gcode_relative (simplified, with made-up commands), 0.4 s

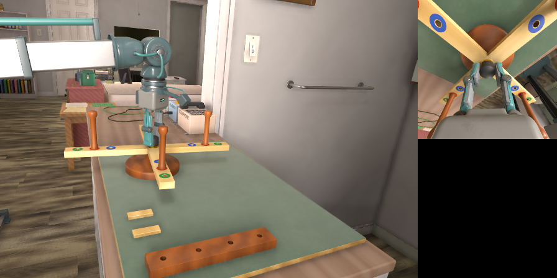R 800 56 100, 0 0 -100, -74 -67 0, 31. Camera 623 -685 353, 40 86 -31, 91 -40 7

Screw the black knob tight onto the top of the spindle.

G91 G1 X0.0 Y0.0 Z0.0 A-0.1 B0.0 C-47.9 S28.5
